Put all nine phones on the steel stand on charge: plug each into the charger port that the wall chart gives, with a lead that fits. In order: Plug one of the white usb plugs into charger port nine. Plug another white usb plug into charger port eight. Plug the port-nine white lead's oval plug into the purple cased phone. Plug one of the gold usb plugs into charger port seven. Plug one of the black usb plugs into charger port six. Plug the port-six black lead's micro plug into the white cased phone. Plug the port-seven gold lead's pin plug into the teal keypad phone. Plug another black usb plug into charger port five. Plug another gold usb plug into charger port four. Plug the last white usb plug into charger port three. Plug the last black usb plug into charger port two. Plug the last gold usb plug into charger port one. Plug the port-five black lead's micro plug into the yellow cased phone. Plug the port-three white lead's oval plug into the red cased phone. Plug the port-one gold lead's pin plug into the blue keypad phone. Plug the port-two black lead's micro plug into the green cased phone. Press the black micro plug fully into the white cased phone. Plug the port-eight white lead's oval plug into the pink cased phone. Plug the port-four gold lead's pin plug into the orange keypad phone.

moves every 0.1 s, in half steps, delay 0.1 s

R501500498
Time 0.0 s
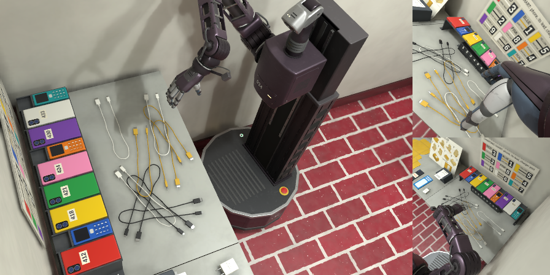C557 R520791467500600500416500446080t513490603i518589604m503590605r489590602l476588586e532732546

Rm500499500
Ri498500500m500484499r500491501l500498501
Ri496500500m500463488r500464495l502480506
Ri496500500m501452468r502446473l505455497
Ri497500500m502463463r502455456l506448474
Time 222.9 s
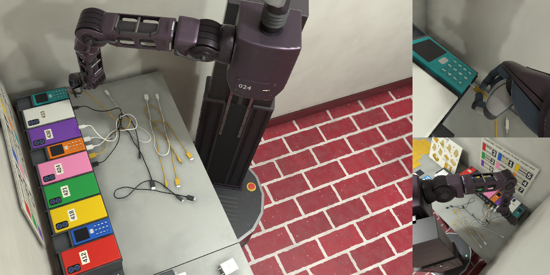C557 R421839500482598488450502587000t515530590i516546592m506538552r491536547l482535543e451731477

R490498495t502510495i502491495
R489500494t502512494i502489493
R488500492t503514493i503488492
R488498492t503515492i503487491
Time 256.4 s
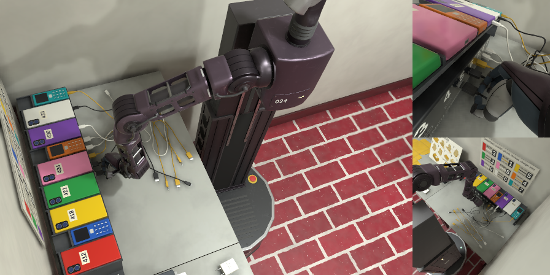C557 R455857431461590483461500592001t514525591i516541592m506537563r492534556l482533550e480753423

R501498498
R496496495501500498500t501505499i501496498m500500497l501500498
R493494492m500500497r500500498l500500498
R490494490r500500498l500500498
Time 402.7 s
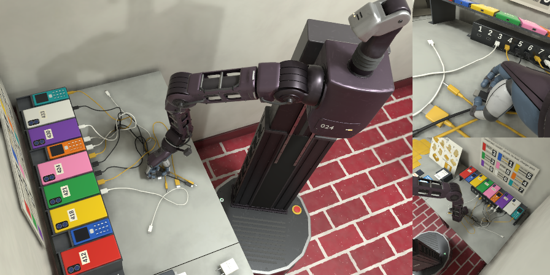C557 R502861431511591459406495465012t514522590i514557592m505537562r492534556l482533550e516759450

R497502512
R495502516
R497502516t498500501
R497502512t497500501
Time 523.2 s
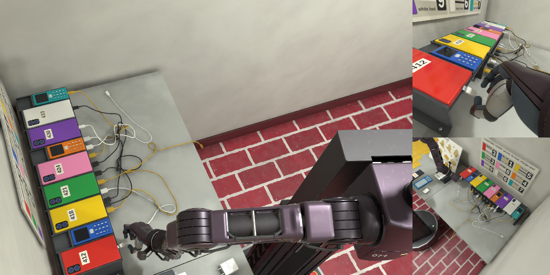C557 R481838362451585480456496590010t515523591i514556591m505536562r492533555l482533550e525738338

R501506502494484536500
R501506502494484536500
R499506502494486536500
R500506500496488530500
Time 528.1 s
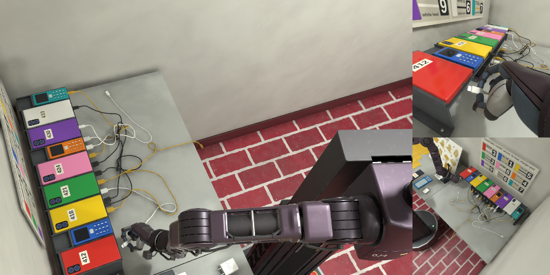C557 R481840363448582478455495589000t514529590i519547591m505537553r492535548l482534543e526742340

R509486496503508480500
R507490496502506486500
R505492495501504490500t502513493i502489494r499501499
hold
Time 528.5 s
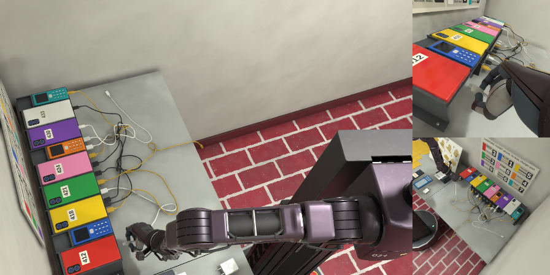C557 R483838362459590482459500591001t516529590i516548591m505538552r492535547l482535543e525736337

hold
hold
R500500500502500492500
R498500499504502487500
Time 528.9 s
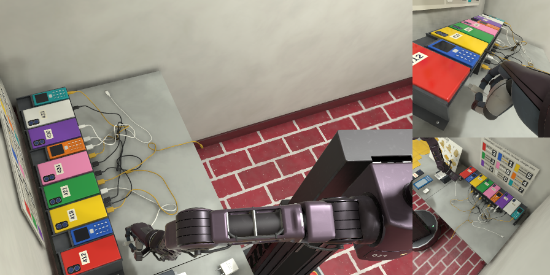C557 R483838362461591483460500592001t516529590i517548591m505538552r491536547l482535542e525735337

R496500499504502485500
R497500497502502484500
R497500495501502488500
R497498495500500492500
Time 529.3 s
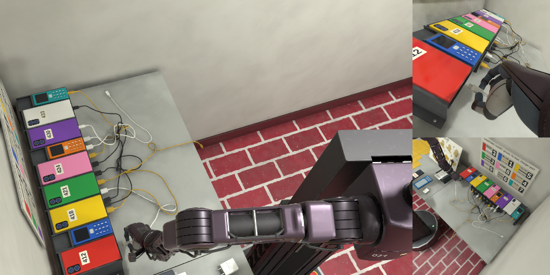C557 R483838362471594485461503592001t516529590i517548591m505538552r491536547l482535542e525734337

hold
hold
R502498501
hold
hold
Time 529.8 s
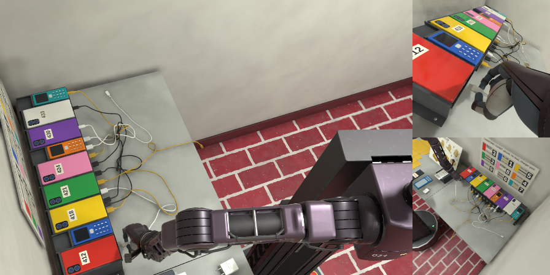C557 R482838361474595485461504592001t516529590i517548591m505538552r491536547l482535542e525734336

hold
hold
R506498502
hold
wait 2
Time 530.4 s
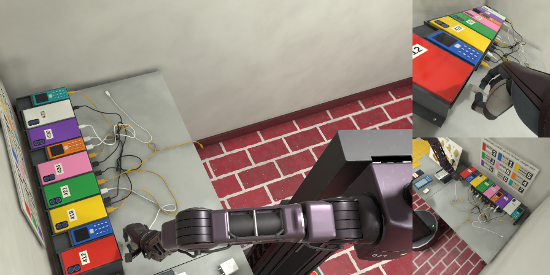C557 R482838362474595485461504592001t516529590i517548591m505538552r491536547l482535542e525734337

R499500498498504499500
R495500495496506499500
R495500495
R497498495
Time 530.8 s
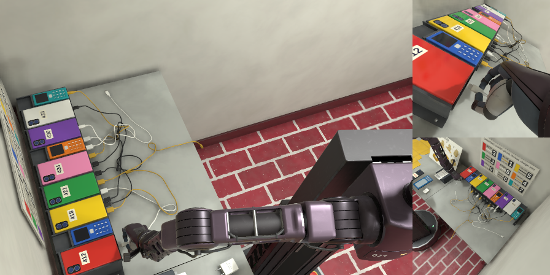C557 R481839361474595484463505593001t516529590i517548591m505538552r491536547l482535542e525734337

R497498497
R497496497
R499496498500502500500
R499496496
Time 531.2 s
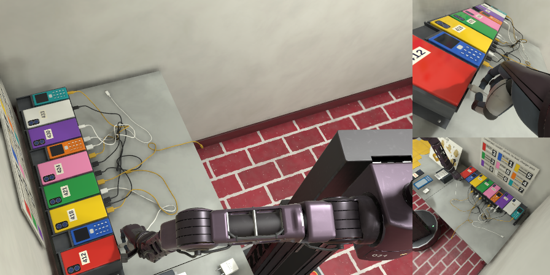C557 R480839361475595484464506593001t515530590i517548592m505538552r491536547l482535542e525734337

R499498496
hold
hold
hold
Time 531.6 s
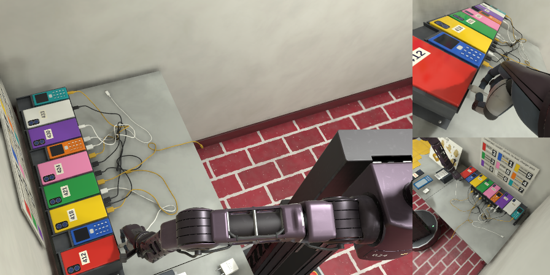C557 R480838361474595484465506593001t515530590i516548592m505538552r491536547l482535542e525734337

R499496496t504518489i503483488m500500501r500500501
R495496495t505522484i504479483
R493496494499502502500t505523484
R491496493i505479484
R491496493500502500500m500500499r500500499
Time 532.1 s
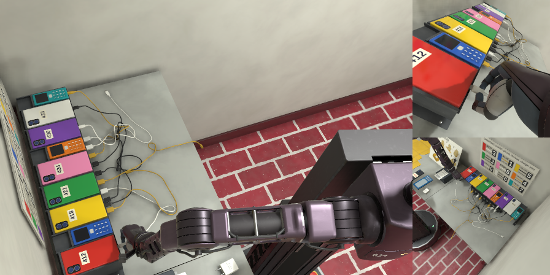C557 R479838360474595484465506594000t515530590i515548591m505538553r491536548l482535542e525735337

R492498492500502500500
R492498492
R492498492
hold
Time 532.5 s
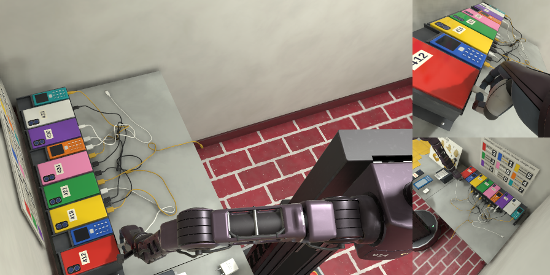C557 R478838360474595485467506594000t515530590i515548591m505538552r491536547l482535542e525735337

R495496495
hold
hold
R501498498t503513493i502488493
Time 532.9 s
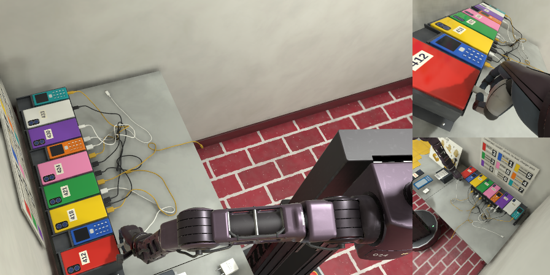C557 R478838360474595485467506594000t514530590i515548591m505538552r491536547l482535542e525735337

R504498499t501500500i500499500
R504498499t500498500i500502500
Rt500496500i499503500
Rt500492500i499508499m500499502r500500501l500500501
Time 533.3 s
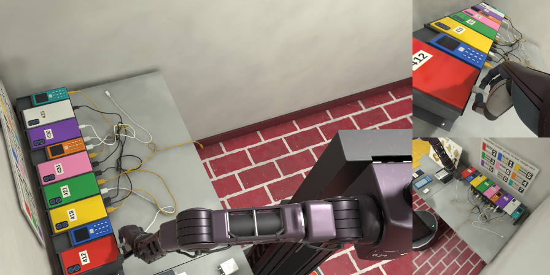C557 R478838360474595485467506594002t514528591i516549592m505538552r491536547l482535542e525735337

R504498499t500492501i498508500m500499505r500497503l501498504
R508494502501500502500t500496500r500498505l500499503
R513492504501500504500i499502500m500500505r500499503l501499505
R525488509502498507500m500500505r500500502
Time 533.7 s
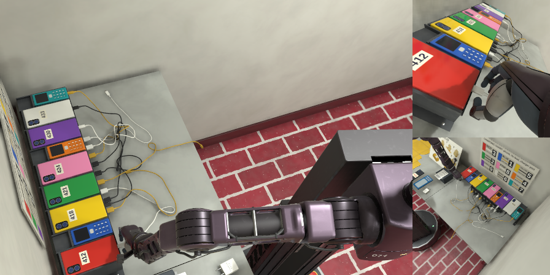C557 R478838360473595485466506594013t514521591i514557592m505537556r491534550l482534545e525734336

R534482513501496511500i500499500r500500502l501499503
R550474522500494515500m500500503l500499502
R560468525500492516500r500500502
R554470521498494514500r500500502l500500501
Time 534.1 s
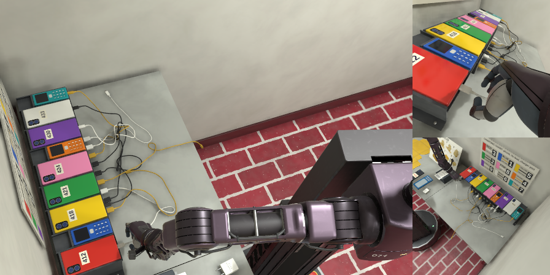C557 R485835363467593485464502593012t514522590i514557592m505537561r491534553l482533549e524731336

R537476515500496508500
R521488508r500500502
R508496502499500502500
hold
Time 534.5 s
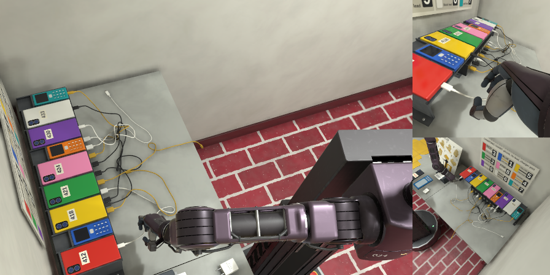C557 R493830367462591483460500592012t514522590i514557592m505537562r491534555l482533550e524728335

hold
R502498499
R513498504502504501500t500502500i500498500
R532496511502512501500t500505498i501495498m500500499r500500498l500500499
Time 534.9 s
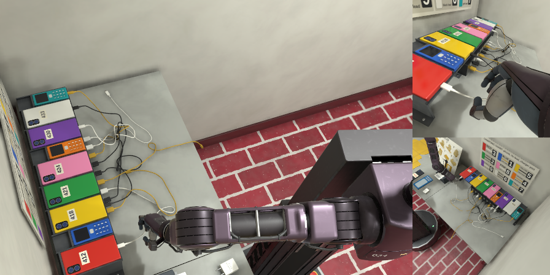C557 R493830367461590483461500592012t514522590i514557592m505537562r491534556l482533550e524728335

R555496519500520500500t500502499i500498499m500500501r500500499l501500500
R572498526500528500500t500500501i500501500r500500501
R583504529500532500500t500498501m500500501r500500501l500500501
R588510528500534500500i500501501
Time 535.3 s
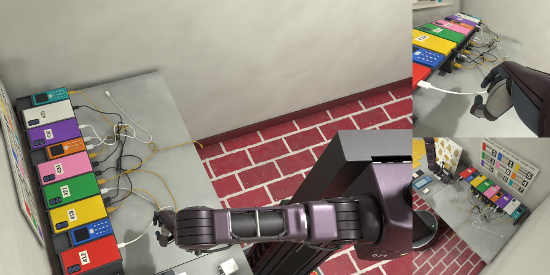C557 R504829372459590490476500597009t514524590i515555591m505537563r492534555l482533550e524728335

R590516529501534498500
R591522529501534498500
R592526528502534501500
R591530525502532501500
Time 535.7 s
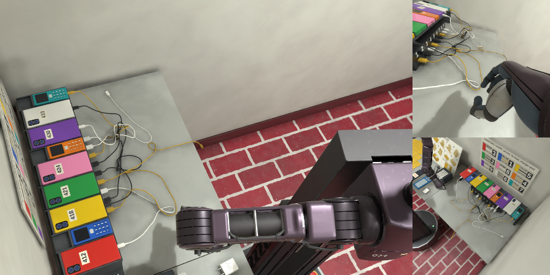C557 R522833378458591500500500600010t514523590i515556592m505537563r492534556l482533550e524733337

R583530523500530500500
R573530520500526500500
R556524514500520500500
R543520508500514500500
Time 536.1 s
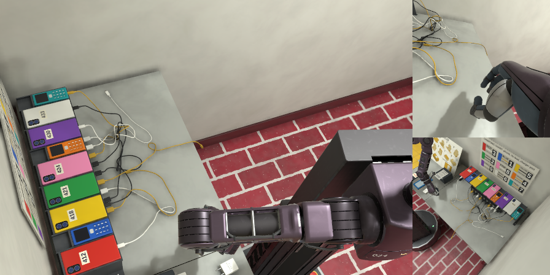C557 R538840383458590509520500598010t514523590i515556592m505537563r492534556l482533550e526743340

R528512506501510498500e505518497
R514504502
R504500499
hold
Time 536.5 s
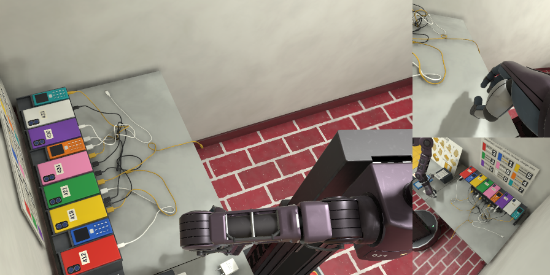C557 R543842384460591511526499597010t514523590i515556592m505537563r492534556l482533550e527747340

hold
hold
hold
R501500496
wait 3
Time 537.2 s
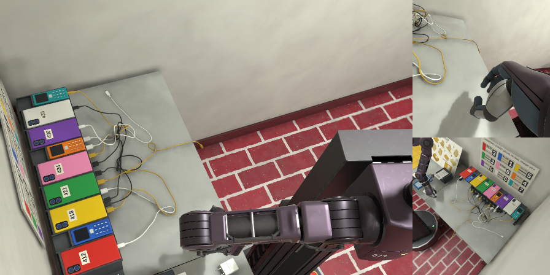C557 R543842384460591511526499597010t514523590i515556592m505537563r492534556l482533550e527747340

B497500501
B488501506
B475501513
B463501519
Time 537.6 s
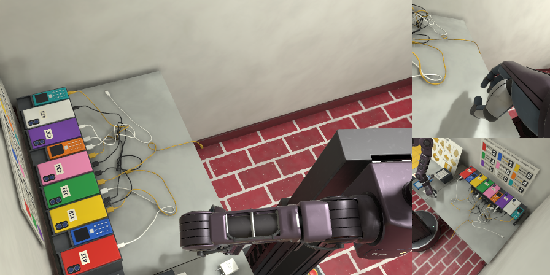C557 R542842385459591511524499597010t514523590i515556592m505537563r492534556l482533550e527747342

B454501524
B448501527
B445501528
B447502527
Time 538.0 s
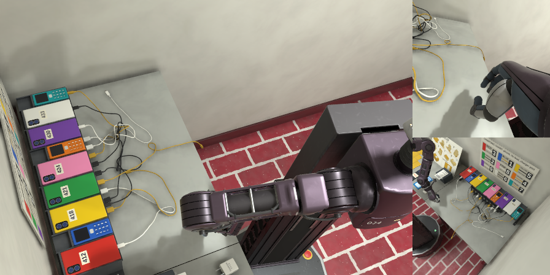C557 R539842400459591508517499599010t514523590i515556592m505537563r492534556l482533550e527747353

B451502525
B459501522
R502498496 B470501516
B482501509
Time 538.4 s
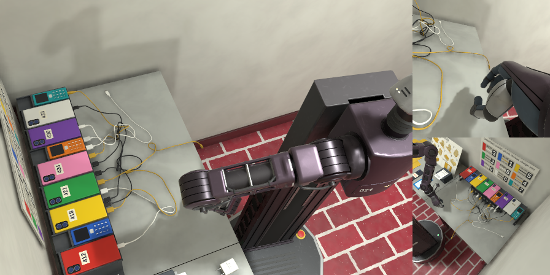C557 R535842413458591504510500600010t514523590i515556592m505537563r492534556l482533550e527747366

B492499504
B490495505
B479489509
B467483514
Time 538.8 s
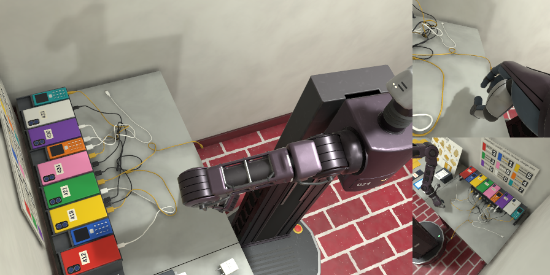C557 R533842414458591504508499600010t514523590i515556592m505537563r492534556l482533550e526747369

B457478518
B449475522
B446473523
B448473523
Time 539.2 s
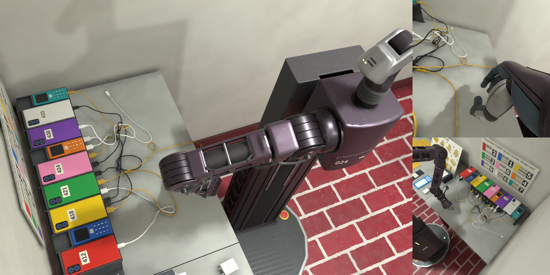C557 R517842426458591501502499600010t514523590i515556592m505537563r492534556l482533550e514747378

B451475522
B458479518
B467483514
B479489509
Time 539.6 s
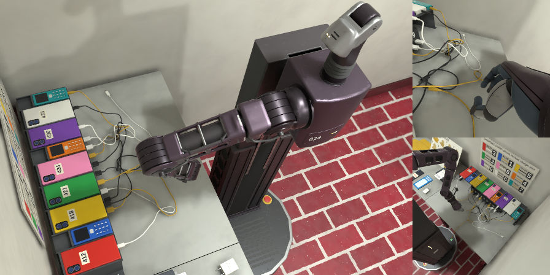C557 R501842435458591499496499600010t514523590i515556592m505537563r492534556l482533550e500747388

B491496504
hold
hold
hold
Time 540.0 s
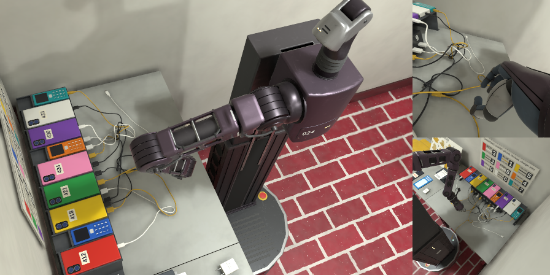C557 R498842436458591499495499600010t514523590i515556592m505537563r492534556l482533550e497747390

hold
hold
hold
hold
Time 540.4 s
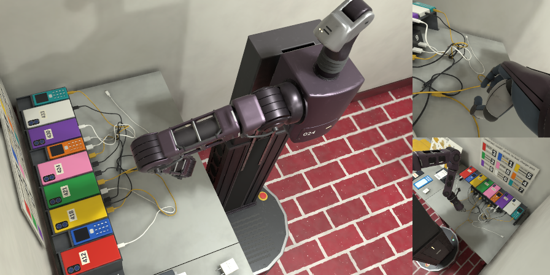C557 R498842437458591498495499600010t514523590i515556592m505537563r492534556l482533550e497747390

hold
R499506497500508500500t500502499i500498499
R498514496500516500500t501508497i501492496m500500498r500500498l501500498
R496524495500524500500t500503499i500496499m500500499r500500499l501500500
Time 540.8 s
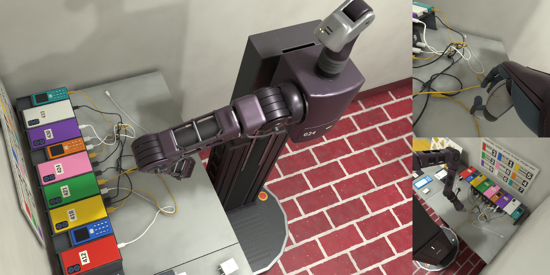C557 R498843437458591500498499600009t514524590i515555591m505537563r492534556l482533550e497747390

R495532492500528500500t501509497i502492497m500500498r500500498l500500498
R495542492499530502500t500499501i500500501m500500501r500500501l500500501
R497548493499530502500t501505498i501494498m500500499r500500499l500500499
R499548494500526500500t500495503i499505503m500500502r500500501l500500501
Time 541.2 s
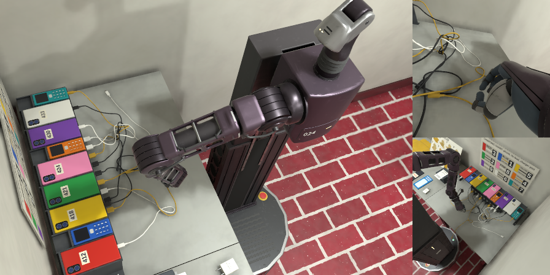C557 R496850436458591508518500598000t515530588i516548589m505537561r492534554l482533549e497750391

R501544496500520500500r500500501
R501536498
R503528499500504500500
R503520499
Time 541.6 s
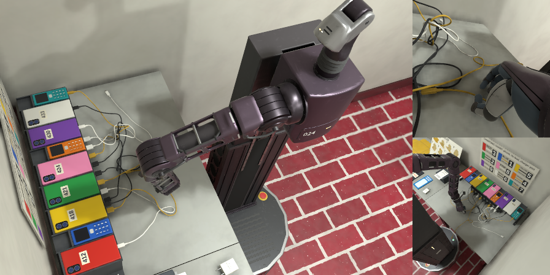C557 R496859435460591513530500596005t515526591i515552592m505537563r492533555l482533550e500756393

R503512499
R503506499
hold
Rt499500500
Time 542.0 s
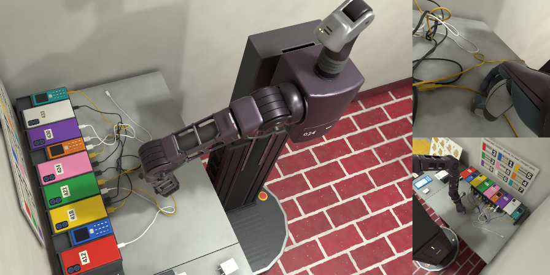C557 R496862435460591513530500595006t515526591i515553592m505537563r492534555l482533550e501759393

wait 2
Rt499505500i500495500
Rt500505500
Ri500495500
Ri501495500
Rt500502500i501495500
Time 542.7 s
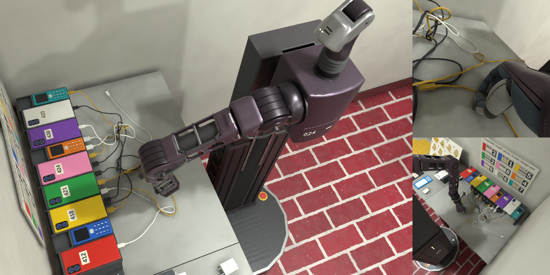C557 R496862435460591513530500595000t515530591i515548592m506537563r492534555l482533550e501759393

Rt500502500i501495499
Rt500503500
Rt500504500i501495499
R507498500499498502500t500504500
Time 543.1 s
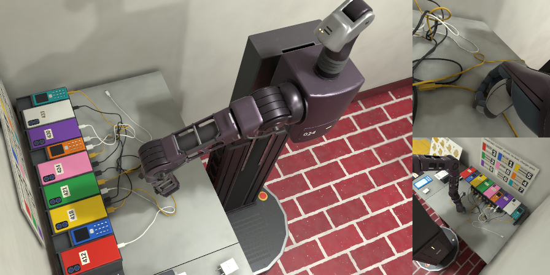C557 R496862435460591513530500595000t515532591i516543592m506537563r492534555l482533550e501759393

R513498499499496502500t500505500
R523498498500496500500t500503498i500497498m500500499
R533498500500496500500t500505497i500495496m500500497r500500498l501500498
R543496500500494500500
